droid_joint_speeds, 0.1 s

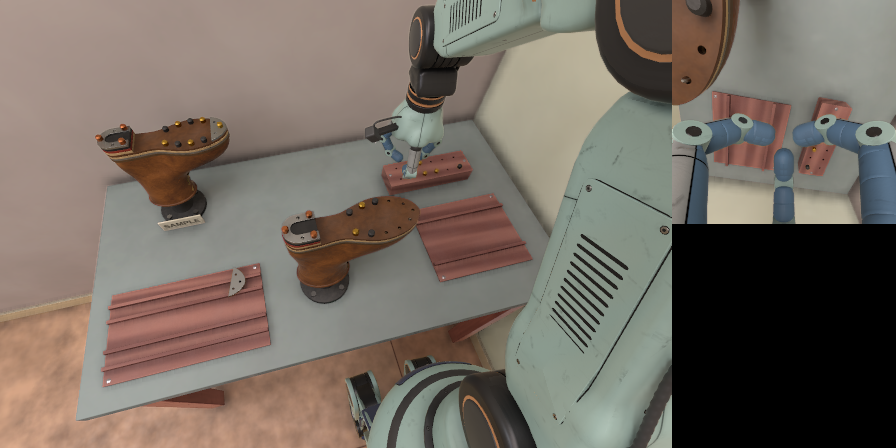R joints 6 12 111 2 50 11, 418 -45 250, -1 1 -100, 94 -33 -1, 18, tips 0 -17 132, 14 9 132, -14 8 132. Torso joints 270. Base. Head -14 60. Camera 38 194 747, 49 -12 -86, -24 -97 0

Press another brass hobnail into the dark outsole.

[0.25, 0.53, -0.37, 0.02, -0.15, -0.57, 0.88, 0.000, 0.000, 0.000, 0.000, 0.000, 0.000, 0.000, 0.000, 0.000, 0.000, 0.000, 0.000, 0.00, 0.00, 0.00]
